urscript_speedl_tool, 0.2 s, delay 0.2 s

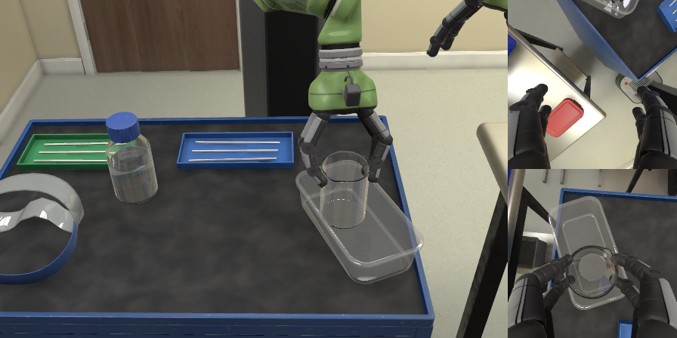R 111 549 661, 4 91 -42, -100 0 -8, 56, tips 19 -36 146, 18 36 146, -18 35 147, -18 -36 146. L 325 443 783, -5 100 -4, -67 -1 74, 126, tips 18 74 147, 18 -74 147, -18 -74 147, -18 74 147. Camera 1595, -2 63 78, 100 4 0

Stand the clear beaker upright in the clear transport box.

speedl(in_tool([0.000, 0.000, 0.000, 0.00, 0.00, 0.00]), a=5) # right
rq_move(129) # right
set_thumb([0.001, -0.025, 0.002]) # right
set_index([0.000, 0.030, 0.003]) # right
set_middle([0.000, 0.029, 0.003]) # right
set_ring([0.000, -0.028, 0.002]) # right
speedl(in_tool([0.000, 0.000, 0.000, 0.00, 0.00, 0.00]), a=5) # left
rq_move(0) # left
set_thumb([0.000, 0.000, 0.000]) # left
set_index([0.000, 0.000, 0.000]) # left
set_middle([0.000, 0.000, 0.000]) # left
set_ring([0.000, 0.000, 0.000]) # left
